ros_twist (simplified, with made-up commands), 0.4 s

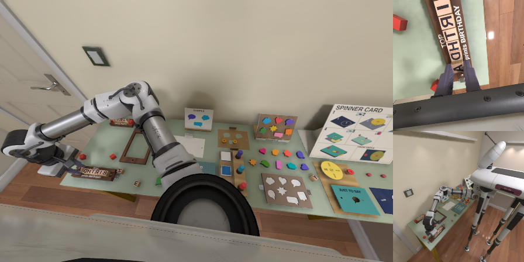R 376 536 46, 1 0 -100, -100 -2 -1, 20. Base. Head 7 54. Camera 242 9 603, 58 7 -81, 12 -99 0

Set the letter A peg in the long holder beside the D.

twist: {linear: {x: 0.000, y: 0.000, z: -0.034}, angular: {x: 0.00, y: 0.00, z: 0.00}}
gripper: {position: 0.000}
cmd_vel: {linear: {x: 0.000, y: 0.000}, angular: {z: 0.000}}
head: {pan: 0.00, tilt: 0.00}
